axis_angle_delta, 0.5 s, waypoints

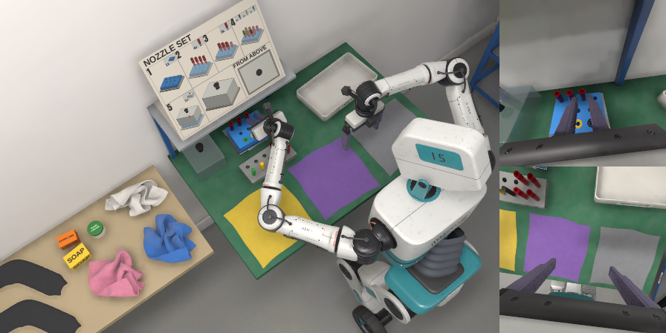R 372 -24 175, 0 0 -100, 0 -100 0, 128. L 714 207 99, 77 0 -64, 0 -100 0, 25. Base. Camera -244 720 1763, 42 -20 -88, -58 -81 -9

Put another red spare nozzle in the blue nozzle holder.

right position: 0.0 0.0 0.0
left position: -11.6 -0.1 -0.8; rotation: 0.34 0.94 -0.01 0.7; gripper: 2.8
base: 0.0 0.0 0.0
